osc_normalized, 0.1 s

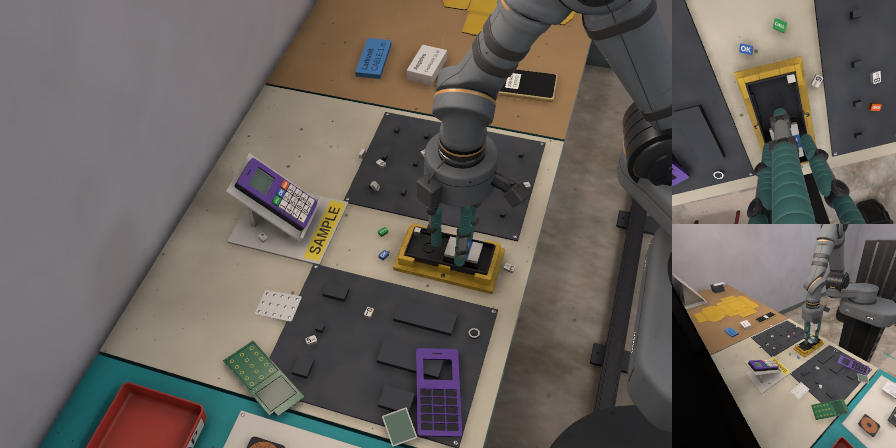R 428 -61 829, 1 0 -100, 49 -87 1, 43. Camera 265 735 1830, 27 -59 -76, -94 -34 -7

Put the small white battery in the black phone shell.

[0.000, 0.002, -0.005, 0.000, 0.000, 0.000, 0.38]
